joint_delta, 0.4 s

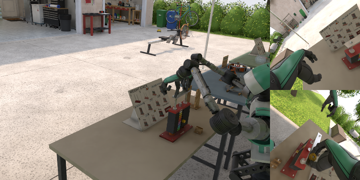R joints 111 42 -69 85 113 -85 -27, 533 -109 317, 1 0 -100, 26 97 1, 24, tips 15 26 125, 24 65 126, 6 65 125, -10 40 66, -21 39 60. L joints 125 51 -76 90 87 -90 30, 560 218 381, 0 -1 -100, -98 18 -1, 48, tips 15 -15 124, 24 -78 126, 6 -78 125, -10 -41 66, -21 -39 60. Torso joints 190. Base. Camera 230 1488 907, 37 -85 -37, -91 -41 5

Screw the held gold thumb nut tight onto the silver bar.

R500500500501500500500480t504537484i497479492m499483492r500500495l500500497 L500501500501500500500499t500501500i500500500m500500500r500500500l500500500 B500500500
